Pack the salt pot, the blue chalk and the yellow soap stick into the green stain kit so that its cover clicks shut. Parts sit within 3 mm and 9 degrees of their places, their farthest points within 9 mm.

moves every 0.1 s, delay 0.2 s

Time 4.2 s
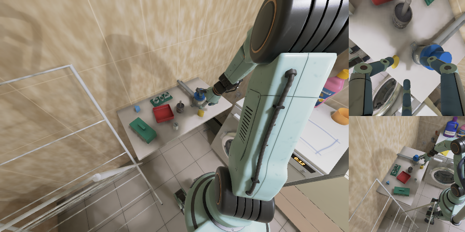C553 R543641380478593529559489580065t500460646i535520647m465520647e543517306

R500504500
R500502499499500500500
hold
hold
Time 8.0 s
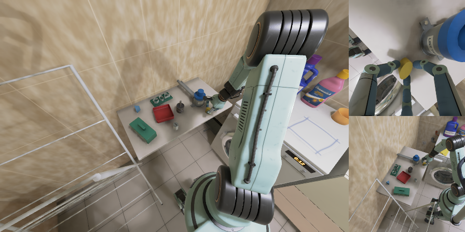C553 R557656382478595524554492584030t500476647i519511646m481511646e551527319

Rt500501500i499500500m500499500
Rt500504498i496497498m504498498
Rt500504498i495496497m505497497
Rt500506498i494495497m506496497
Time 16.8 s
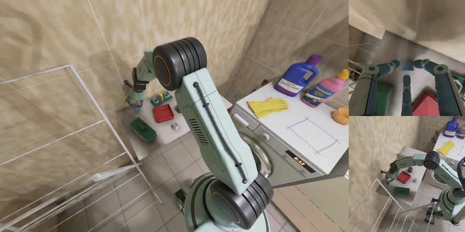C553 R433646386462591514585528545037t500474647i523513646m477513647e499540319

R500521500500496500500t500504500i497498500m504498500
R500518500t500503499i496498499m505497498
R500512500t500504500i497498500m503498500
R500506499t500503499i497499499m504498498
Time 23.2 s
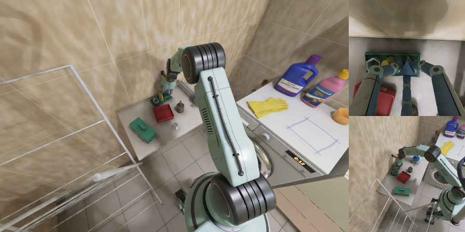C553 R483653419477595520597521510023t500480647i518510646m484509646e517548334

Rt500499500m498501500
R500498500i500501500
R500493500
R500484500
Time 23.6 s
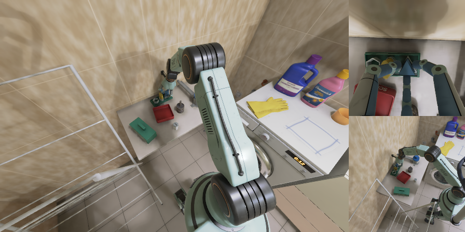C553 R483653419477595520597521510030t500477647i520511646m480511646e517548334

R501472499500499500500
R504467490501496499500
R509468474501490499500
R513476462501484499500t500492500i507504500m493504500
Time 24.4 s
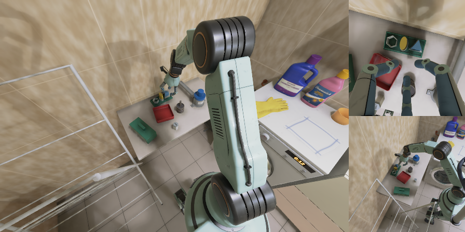C553 R489634399475595517591518537044t500470647i526515646m474515646e523527317

R512501452501481499500
R512503452502480499500
R511506453502480499500
R511508453502481499500
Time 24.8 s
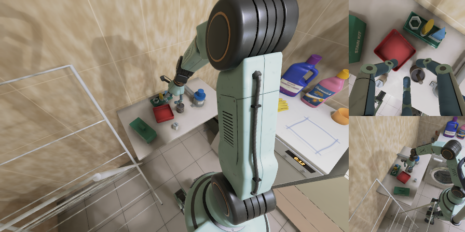C553 R494634378472595514577514563046t500469647i527516646m473515646e527518305

R510511454502481499500
R509515458502482500500
R508518466502484500500
R506517477501488500500
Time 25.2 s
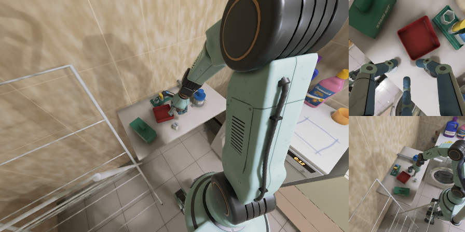C553 R498639358469595509556510582046t500469647i527516646m473515646e529514297

R503514488501492500500
R501510495501495500500
R500505498500498500500
hold
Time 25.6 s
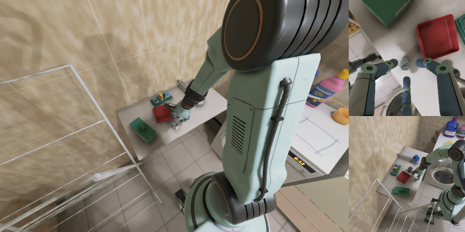C553 R499645351468594508545508589046t500469647i527516646m473515646e529514298

hold
R500505500
R500511499
R500518499
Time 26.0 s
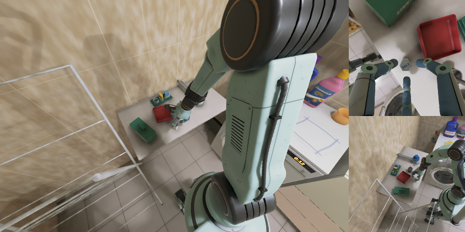C553 R499646351468594507544508589046t500469647i527516646m473515646e529515299

R500522500500501500500t500504500i497498500m504498500
R500520500
R501514500t500501500i499499500m501500500
Rt500504499i496497499m504498499
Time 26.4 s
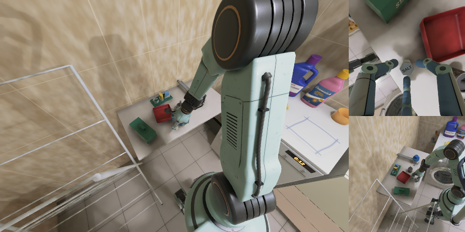C553 R499655351468595507545509589041t500472647i525514646m475514646e527519306

R500501500t500501500i501500500m499500500
Rt500504499i496498499m504498499
Rt500504501i497499501m502499501
hold
R500500500t500504501i497498501m502499501
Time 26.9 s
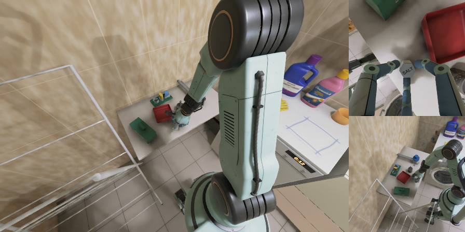C553 R500656351468594507545508589036t500475646i523513646m477513646e527520307

Rt500506500i496497500m504498500
Rt500506500i495497500m504497500
Rt500502499i498499499m501499499
Rt500505497i494496497m505497497
Rt500506497i493495496m506496497
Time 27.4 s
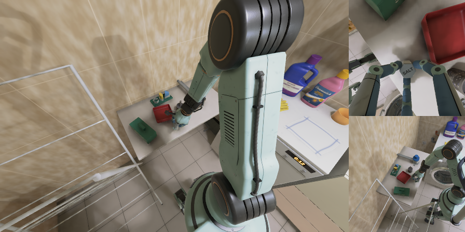C553 R499656351468594507545508589028t500480648i520512648m480512647e527519307

hold
Rt500505498i494496497
hold
hold
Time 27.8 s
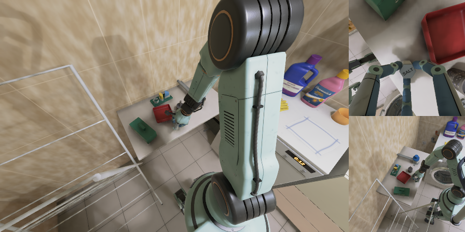C553 R500656351468595507545508589027t500480647i519511647m480512646e527520307

R500494500
R499486502500501500500
R494477509500503499500
R487473518500506499500
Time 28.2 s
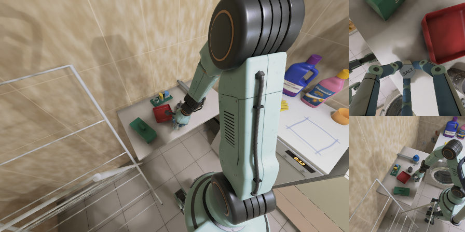C553 R499654351468594507545508589028t500480647i519511646m480511646e527518305

R479477531499509499500
R473484541499510499500
R470490545500511500500
R469494545500511500500
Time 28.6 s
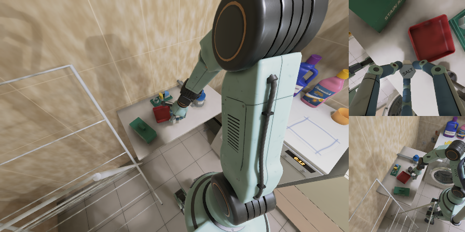C553 R493644361471595510554508584028t500480647i519511646m480511646e525518304

R469498545500511500500
R469500546501511500500
R469502546501511500500
R469504545501511500500
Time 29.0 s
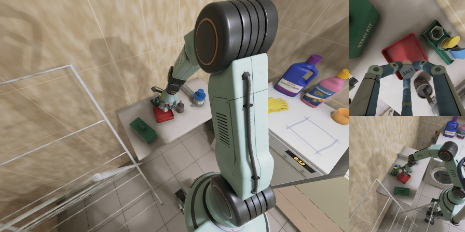C553 R480642381473595513567508574027t500480647i519511646m480511646e518526313

R472507542501511500500
R476508536501509501500
R483508525501506501500
R490507514501504501500
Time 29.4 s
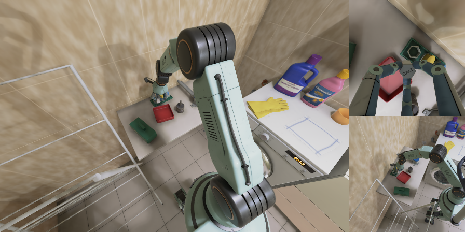C553 R467644400477596518578507562027t500480647i519511646m480511646e511538324

R496505506
hold
hold
R500500500
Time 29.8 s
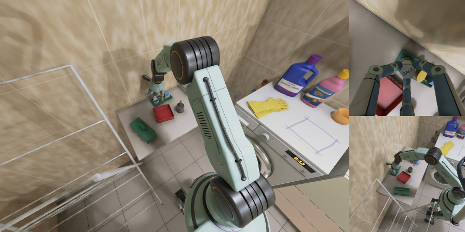C553 R463647406477595519581508558027t500480647i519511646m480511646e509542326

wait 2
R500501500499500499500
R499503500497500497500
R499505500496500496500
R500506500496500497500
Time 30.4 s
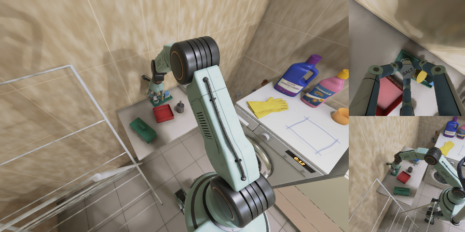C553 R463647406477595519581508558027t500480647i519511646m480511646e509542327

R501506500i495496498m506498498
R501506500499500499500
R500505500
R500506500
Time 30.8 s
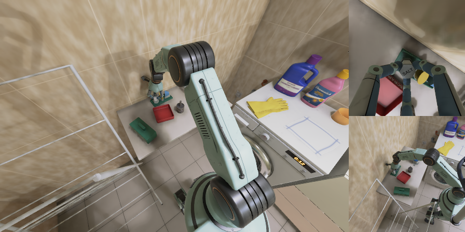C553 R463650406481597514581507558028t500480647i519511646m480512646e507546329

R500507499
R500506500
R500505500
R500504500
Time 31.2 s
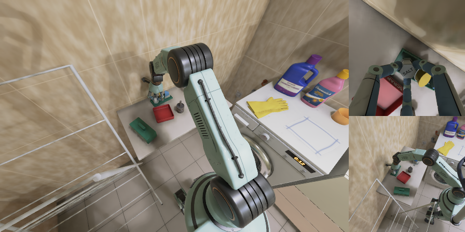C553 R463652406482597514581507558028t500480647i519511647m481512646e507547329

hold
Rm505496498
hold
Ri495497498
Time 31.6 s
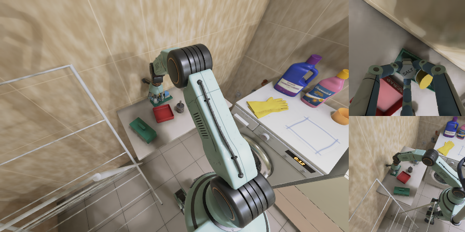C553 R463653406481597514581507558027t500480647i519511647m481512646e507548330

Rt500502499i498499499m502499499
Rt500499500i501500500m500501500
Rt500497500i502501500m498502500
Rt500495500i504502500m496502500
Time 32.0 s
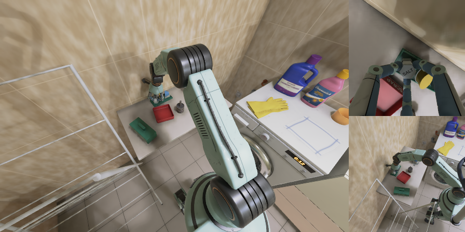C553 R463653406481597514581507558028t500480647i520511647m480512646e507548330

Rt500492500i506503500m494503500
Rt500494500i503502500m496501500
Rm499500500
hold
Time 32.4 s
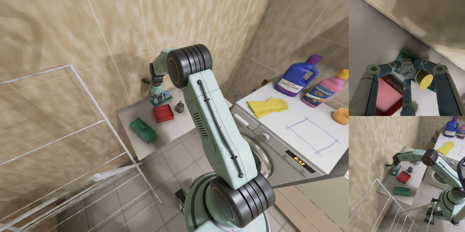C553 R463653406482597514581507558039t500474647i524514647m476515647e507548330

R500496500
R500491500
R500481500
R501472499500499500500
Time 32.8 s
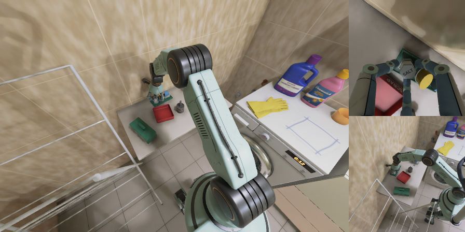C553 R463652406482597514581507558041t500472647i525514647m476514646e507547329

R500471488501494499500
R499479473503487497500
R497486466504483495500
R495491466503482495500
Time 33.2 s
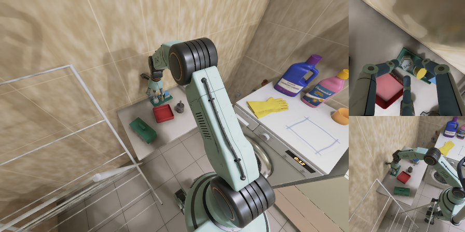C553 R463642402482597514577505563041t500472647i525514647m476514646e509538323

R493494468503482495500
R493495468503482495500
R492496468503482495500
R492497468503482495500
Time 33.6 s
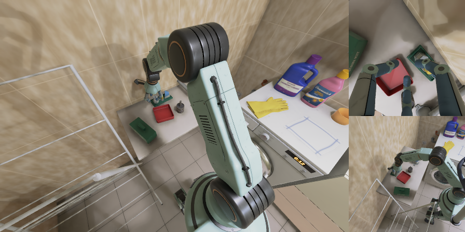C553 R461638387485598516557496582041t500472647i525514647m476514646e508530313

R492497468502482495500
R491498467502482495500
R491499468502482495500
R491499468502482495500
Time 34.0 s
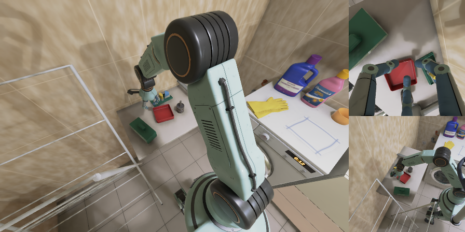C553 R458636373488598516532488594041t500472647i525514647m476514646e508524305

R491499468502482495500
R491500468502482495500
R491501468502482495500
R490502469502482495500
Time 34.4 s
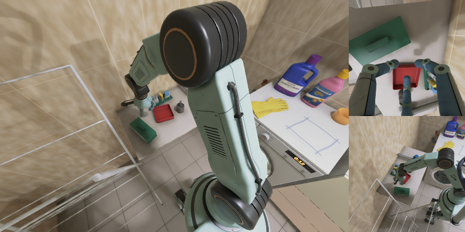C553 R453636359491598517504483598041t500472647i525514647m476514646e507521298

R491503472501484496500
R493504477501487496500
R495504484500491497500
R497505491500494498500
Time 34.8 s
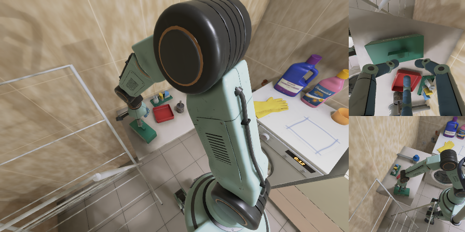C553 R450637346493598518478481596041t500472647i525514647m476514646e505519294

R499504496
R500502499500499500500
hold
hold
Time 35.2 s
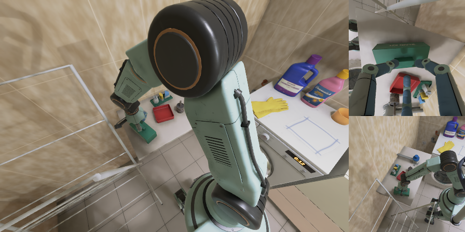C553 R449639343495598518470481594041t500472647i525514647m476514646e504519293

R500502500
R500504500
R500507500500499500500
R500510500
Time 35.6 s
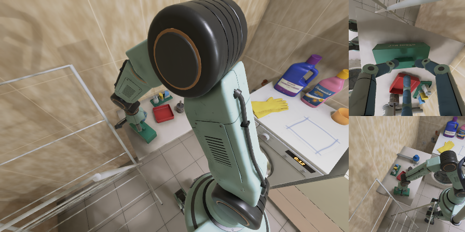C553 R449639343494598518470481593041t500472647i525514647m476514646e504519293

R500511500
R500511500
R500511500
R500511500t500501500
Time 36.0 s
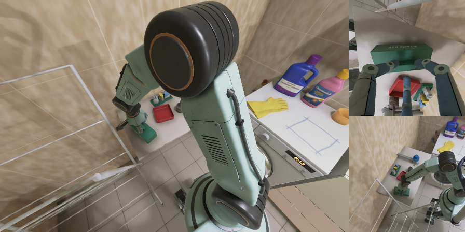C553 R449644343494598518469481593041t500472647i525514647m476514646e502521295

R500508500t500505498i495497498m504497498
R500504500t500503500i497498500m502498500
R500502500t500503499i496498499m503498499
Rt500504499i495497498m505497499
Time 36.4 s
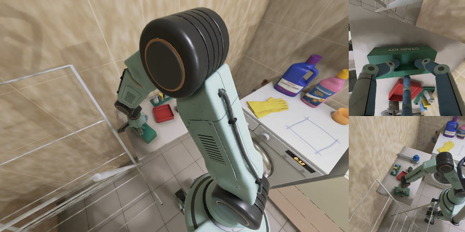C553 R449648343494598518469481593036t500474646i523513646m478513646e500523296

Rt500501500i498499500m501499500
Rt500504501i497498501m503498501
Rt500499501i502501501m499501501
Rt500503499i496498499m505498499
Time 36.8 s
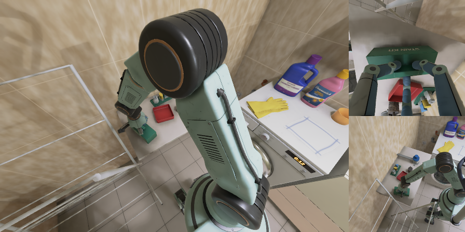C553 R449648343494598518469481593029t500477646i519511645m481511645e500523296

Rt500505500i496498500m504498500
Rt500504501i497498501m503498501
Rt500503501i502501501m498501501
Rt500501499i499500499m501499499
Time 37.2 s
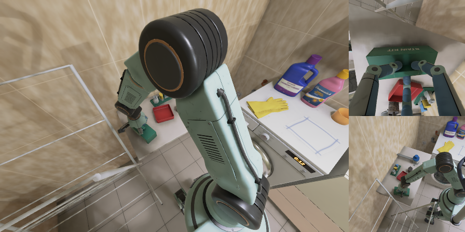C553 R448648343494598518469481593023t500481647i516509646m483510647e500523296

Rt500504498i495497498m506496497
Rt500504498i494496498m507495497
Rt500503499m506496498
Rt500502499i498499499m505497498
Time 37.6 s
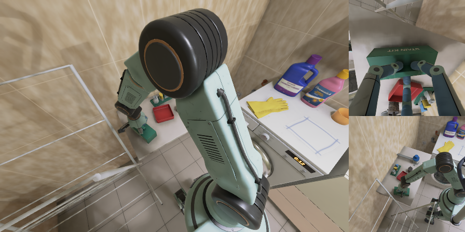C553 R449648343494598518469481593020t500483646i515508646m483510646e500523296

hold
Ri498501499
R500499500
R500494500500499500500
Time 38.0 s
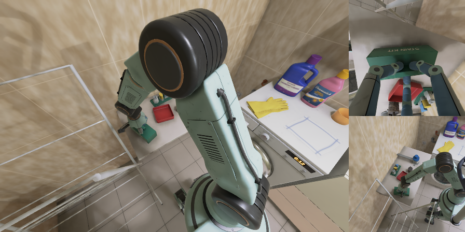C553 R449648343494598518469481593020t500483646i515507645m483510647e500523296

R500487501500497500500
R503478507499494500500
R506473514499490499500
R508476521499487499500m505496498
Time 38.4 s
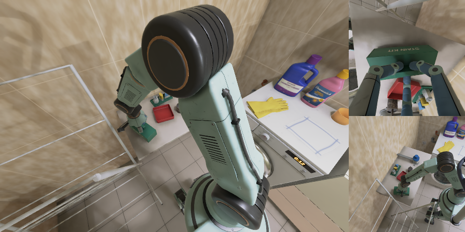C553 R449644343494598518466481592020t500483646i514507645m483510647e502522295

R509481526499485499500t500503499i497500499m506496497
R511485528499484499500i496499499m507495497
R511487529499484500500
R511489529499484500500i496500499
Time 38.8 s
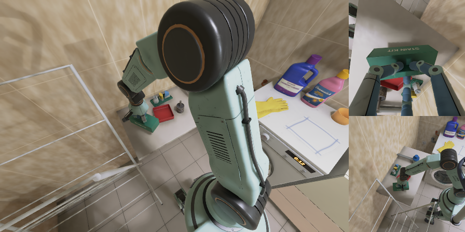C553 R452634353491599515448483584020t500483646i514507645m483510646e507519296

R512490530499484499500
R512492530500485499500
R511493530500485500500
R512493531500484501500
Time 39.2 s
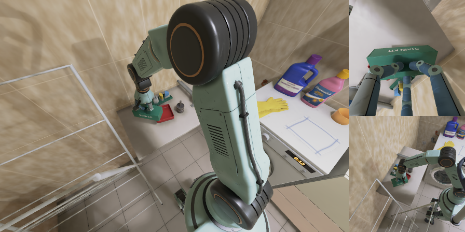C553 R457630365489599510429485569019t500483646i514506645m483510647e510521301

R512494531500484501500
R511495531500485500500
R511496530500485500500
R512496531501484501500
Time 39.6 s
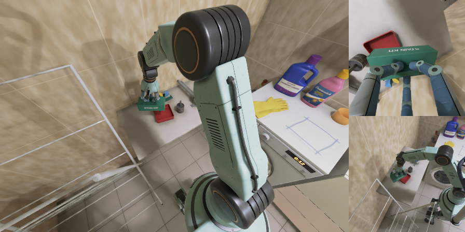C553 R463627380485599507414484548019t500483646i514506645m483510647e511525310

R512497531501484501500
R512499531500485501500
R511500531500485501500
R511502532501485501500
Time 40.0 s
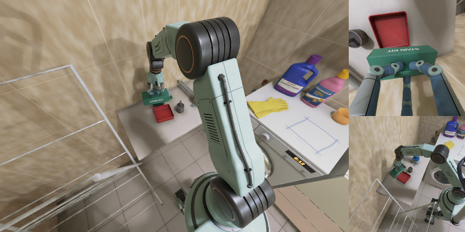C553 R468625394483598503405483527019t500483646i514506645m483510647e513532319

R511504531501485502500
R510507528501486502500
R508510524501487502500
R504510515501490501500
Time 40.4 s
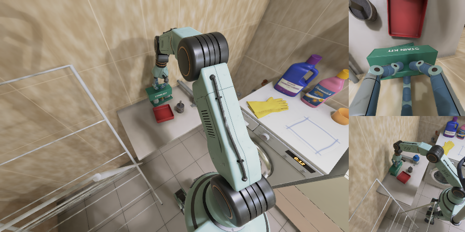C553 R473627407480598499402480504019t500483646i514506645m483510647e514543329

R501509507501494500500
R500505502501498500500
hold
R501500500
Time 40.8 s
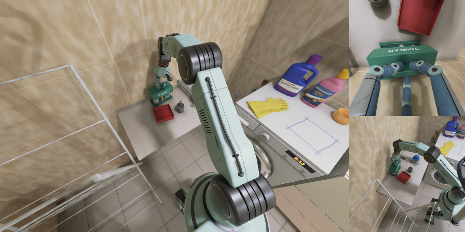C553 R474631411479598498402479494019t500483646i514506645m483510647e514548333

hold
hold
hold
R499505498501500500500
R498511496502501499500i496502499
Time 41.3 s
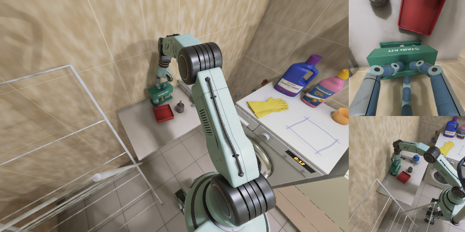C553 R474631411479598499402479494019t500483646i514506645m483510647e514548333

R499518497
R499522499501501499500
R500520500
R500515500
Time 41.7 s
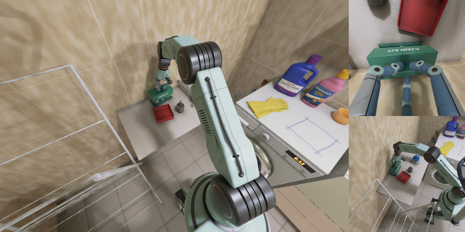C553 R474637411480598501402480495019t500483646i514507645m483510647e513548333

R500509500t500503499i496499499m507496497
R500506499
R500504500
R500503500
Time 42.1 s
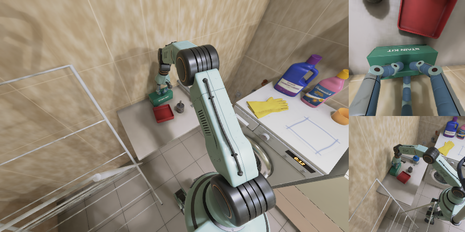C553 R474643411481598501402481495019t500483646i514507645m483510647e513550334

R500502500
Ri496500498
hold
hold
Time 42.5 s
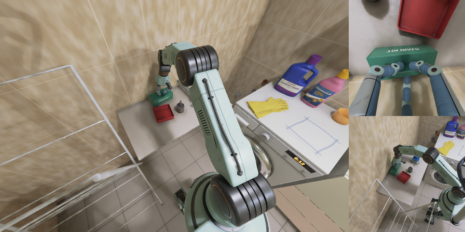C553 R474644411481598501402481495018t500484646i513506646m483510647e513550334

R500501500
R500503500
R500505499i497501499
R500507499
R500508499
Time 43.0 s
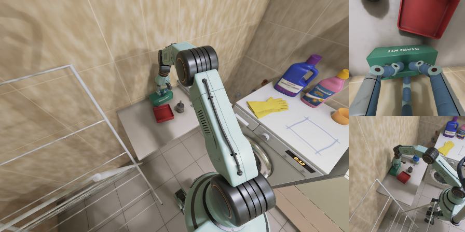C553 R474645411481598501402481495018t500484646i513506645m483510647e513551334

R500508499
R500510499
R499512499
R499513499
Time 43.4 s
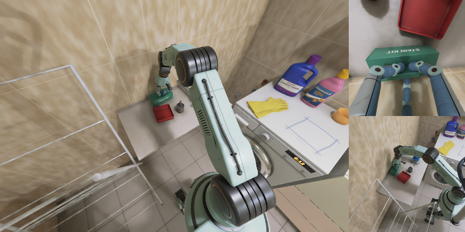C553 R474646411481598502402481495016t500487644i512506644m482511647e513551335

R498515499
R497517499
R497519499499500500500
R497522499
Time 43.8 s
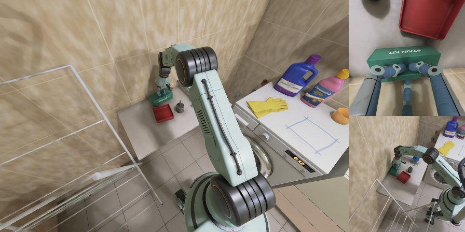C553 R474647412481598502402481495015t500489642i512507644m482513647e512552335

R498502502500500500500
hold
hold
Rm506495497
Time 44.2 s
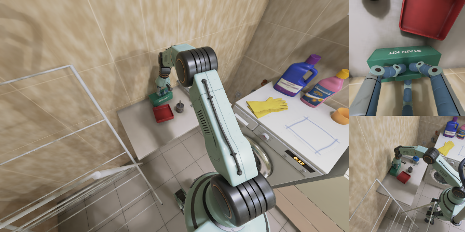C553 R474646411481598503402481495016t500488643i512506645m483512647e513551334

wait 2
R499503502
R499501502
R499500502
R500498501
